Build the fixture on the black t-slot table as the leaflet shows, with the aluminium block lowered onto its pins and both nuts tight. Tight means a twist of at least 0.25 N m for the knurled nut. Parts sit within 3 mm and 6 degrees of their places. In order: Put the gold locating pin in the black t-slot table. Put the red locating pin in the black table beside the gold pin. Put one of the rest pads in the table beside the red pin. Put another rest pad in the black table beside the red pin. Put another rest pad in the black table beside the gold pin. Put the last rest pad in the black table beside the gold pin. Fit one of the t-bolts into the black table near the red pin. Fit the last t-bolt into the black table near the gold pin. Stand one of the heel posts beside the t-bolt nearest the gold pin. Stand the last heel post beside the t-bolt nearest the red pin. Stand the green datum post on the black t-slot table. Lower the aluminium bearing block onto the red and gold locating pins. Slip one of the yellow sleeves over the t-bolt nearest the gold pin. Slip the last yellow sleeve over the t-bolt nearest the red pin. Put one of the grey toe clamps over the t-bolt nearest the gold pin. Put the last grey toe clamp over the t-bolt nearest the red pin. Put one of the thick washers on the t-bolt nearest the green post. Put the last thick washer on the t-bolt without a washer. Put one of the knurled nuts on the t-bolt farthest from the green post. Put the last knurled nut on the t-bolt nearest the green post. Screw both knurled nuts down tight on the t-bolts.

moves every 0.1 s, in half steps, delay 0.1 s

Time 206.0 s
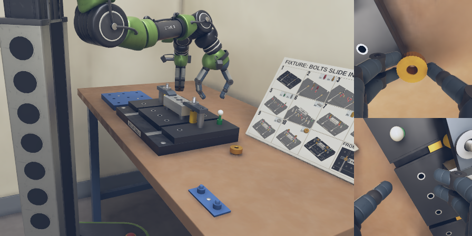C519 R534568511500600500400500490052t500465645i512533646m488534647e453511451 L507577581500600501503499600029t500523645i512478646m488478647e421509553

R547504399498550498500 L473424374498528500500
R543504397498550500500 L457428379498526502500
R540506393498550500500 L444438386498524502500
R534510390498550500500 L437452397498522502500
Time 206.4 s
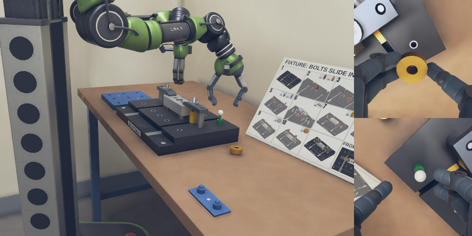C519 R542569495500600500402500518052t500465645i512533646m488534647e454511450 L504565561501600501519498598029t500523645i512478646m488478647e416508561

R528526388498548498500 L444476420498518500500
R524548393500546498500 L454498445498514500500
R516576413500536498500 L470508468
R510594439500526498500
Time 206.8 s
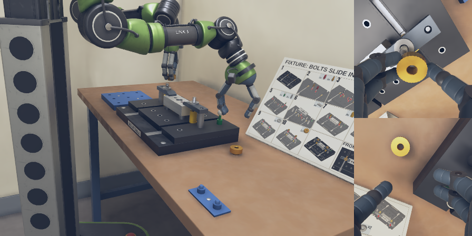C519 R548572477500600500410500544052t500465645i512533646m488534647e454511448 L496560547501600501529499596029t500523645i512478646m488478647e414506570

R505592464
R499578484498506500500
R496550494
hold
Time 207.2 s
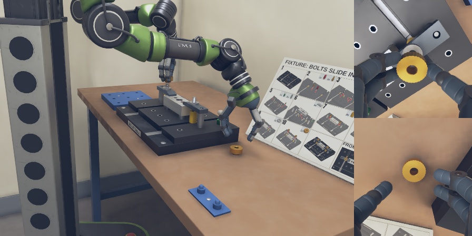C519 R549587469500600500416500554052t500465645i512533646m488534647e456511449 L494561545500600501531499595029t500523645i512478646m488478647e414506572

hold
hold
hold
L498502500500500502500
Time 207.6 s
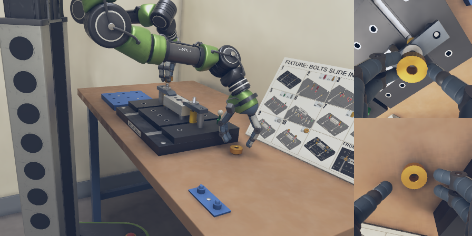C519 R549590469500600500416500554052t500465645i512533646m488534647e457511449 L494561545500600500531499595029t500523645i512478646m488478647e414506572

L498506500
L498510500
L496512500
L496514500498500500500
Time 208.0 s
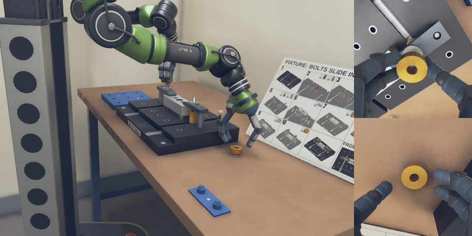C519 R549590469500600500416500554052t500465645i512533646m488534647e457511449 L494562545499600500531500595029t500523645i512478646m488478647e414506571

L496514500
L496514500498500502500
L498510500
hold
